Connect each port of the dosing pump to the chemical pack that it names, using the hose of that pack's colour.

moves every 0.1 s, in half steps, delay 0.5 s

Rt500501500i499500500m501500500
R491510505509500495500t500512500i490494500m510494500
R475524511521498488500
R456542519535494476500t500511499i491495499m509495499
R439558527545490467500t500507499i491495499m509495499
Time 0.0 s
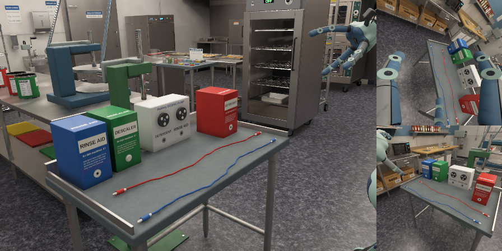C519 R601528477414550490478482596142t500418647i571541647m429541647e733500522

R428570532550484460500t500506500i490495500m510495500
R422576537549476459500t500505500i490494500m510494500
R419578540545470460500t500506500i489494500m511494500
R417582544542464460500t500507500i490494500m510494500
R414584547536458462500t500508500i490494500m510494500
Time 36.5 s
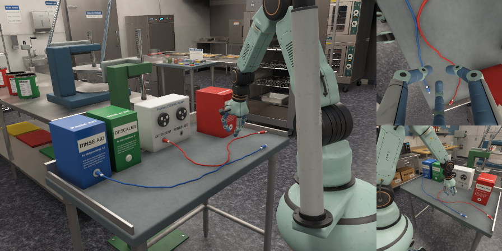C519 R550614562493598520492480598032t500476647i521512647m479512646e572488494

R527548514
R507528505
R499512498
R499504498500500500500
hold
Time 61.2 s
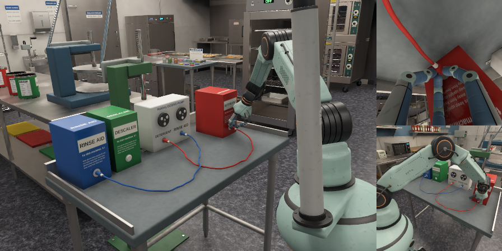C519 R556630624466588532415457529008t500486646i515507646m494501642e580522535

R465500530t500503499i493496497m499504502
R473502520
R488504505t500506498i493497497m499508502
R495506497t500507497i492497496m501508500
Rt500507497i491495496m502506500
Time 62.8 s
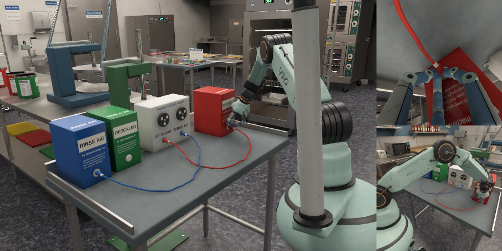C519 R554630627466590528412459524005t500489645i512510646m495499641e579525537

R508502494500496497500t500494500i502498499m490509504
R512506487505490496500t500490502i506500501m486511506
R517510480510486497500t500489502i508501501m487509505
R517512480513486497500t500492502i507502502m493505503
R513510484510488497500t500498501i504501501
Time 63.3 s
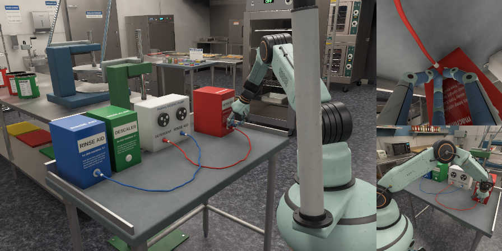C519 R554630627466590527412460524004t500489645i512510646m496500641e579525537

R506504492i501500500
Rt500501500i499500500
hold
hold
Rt500506500i495497500m504497500
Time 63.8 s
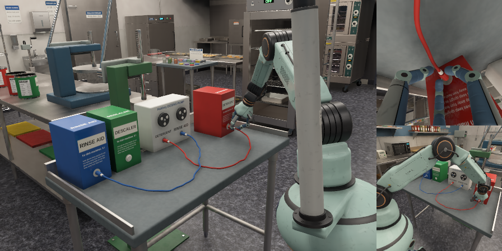C519 R557632622465589530409460512027t500478647i519511647m482510646e581522535

hold
Rt500506500i495497500m505497500
Rt500506500i495497500m501500500
Rt500506500i495497500
Rt500506499i499499499
Rt500506499
Rt500506499
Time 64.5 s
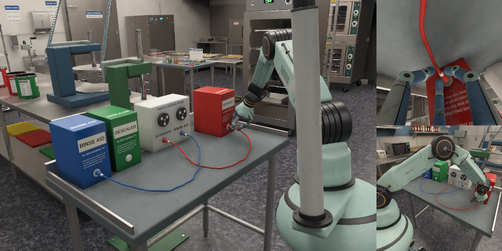C519 R558632622465589531409461510020t500483647i516509647m484509647e581522535

Rt500506499
Rt500506500
Rt500506497i493496497m507496497
Rt500520487i476486484m525485484
Rt500532475i462478467m537478468
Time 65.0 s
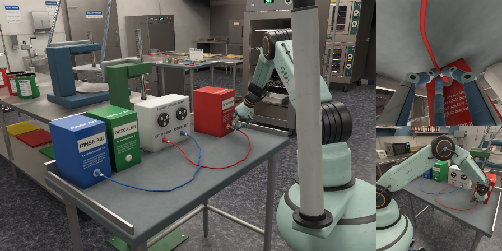C519 R558632622465589531408461510012t500490647i513508647m484509647e581522535

Rt500535471i459475459m539480462
R497498503499498498500m533484467
R495498504497494497500
R494498505497492497500
R492500506
R483500514
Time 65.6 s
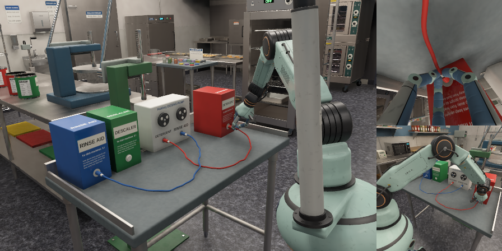C519 R558632622465589530408461510001t500495646i511508646m493501643e581522535

R465500527500500500500
R460500531
R479500515
R488502505
R499502498i461477460
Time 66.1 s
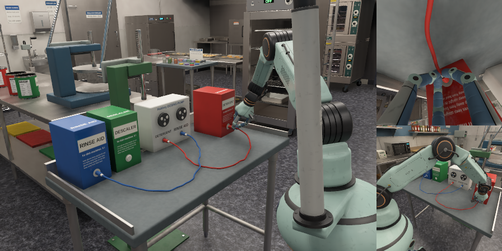C519 R558631622466590528407463507000t500495646i510508646m494500642e581523535

hold
hold
R500500497t500532474i463478463m531486471
R503500495t500528480i468480472m526489479
R503500495t500523485i474484480m520493486
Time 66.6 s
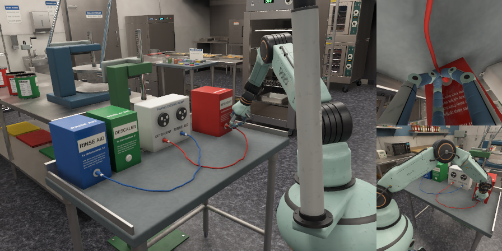C519 R555631625466590527407463507000t500494646i510507646m494499642e579525536

R503500495t500517490i480488487m513496492
R503500495t500511494i487491493m507500497
Rt500509495i490493494m505501498
Rt500506497i494495497m501503501
Rm502502500
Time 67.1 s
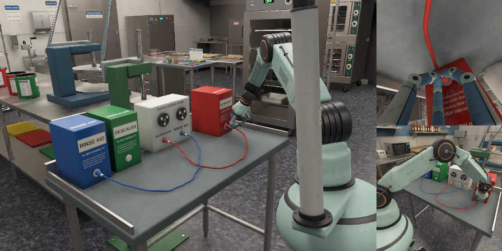C519 R555631625466590528407463507000t500494646i510507646m493500642e579524536

Rt500506497i494495497m502502500
Rt500500498i497497498m499503501
R503500495t500490499i504501499m493507502
Rt500483500i509503500m489509503
Rt500483500i510504500m488509502
Ri507503501m489509502
Rt500497500m493505501
R500502500m498501500
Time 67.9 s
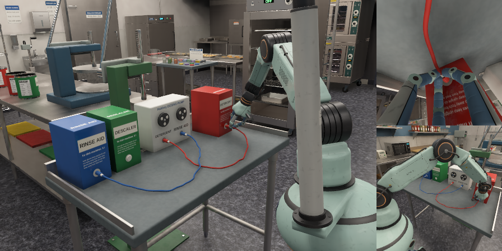C519 R555631624466590528407463507004t500494647i511508647m491503644e580524536

Rm501499500
R503498497
R505496496
R506490495
R506484495
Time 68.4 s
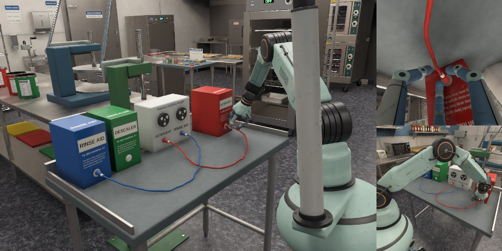C519 R555631624466590528407463507033t500475646i521512647m478513646e580524536

R506486495
R505492496
hold
hold
hold
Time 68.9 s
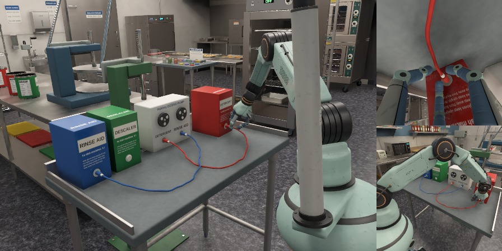C519 R556630623466590528407463507032t500476647i521512647m479512646e580523535

R511478491500500497500t500491500i508505500m493504500
R522452479500500494500
R537428463500502487500
R549416453500504479500m497502500
R554410446504504473500
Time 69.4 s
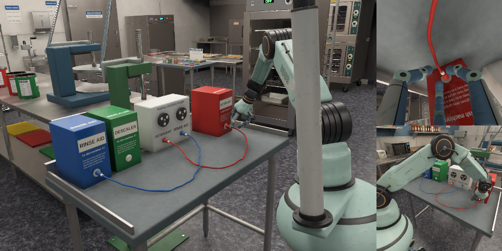C519 R557628622466590528407463507032t500476647i521512647m479512646e581521534

R556416445505504472500
R550428450505504475500
R540442461505504478500
R525462474504502486500
R512482487502502493500
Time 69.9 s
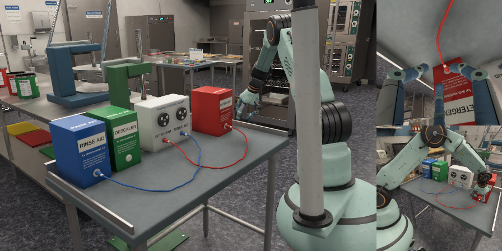C519 R566612614477593529404474508049t500467647i528516647m472516646e582508525

R506492495
hold
R500500500
hold
hold
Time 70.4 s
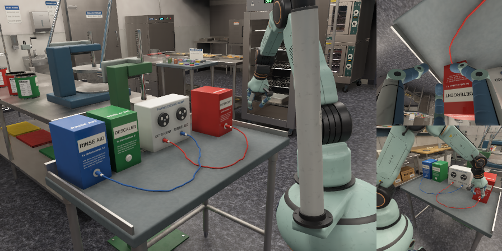C519 R577597604494594535401490510050t500467647i529517647m472517647e582494508

hold
hold
hold
hold
hold
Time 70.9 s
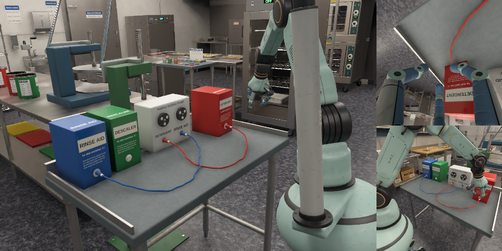C519 R577596603495594535401491510050t500467647i529517647m472517647e582493507

hold
hold
hold
hold
hold
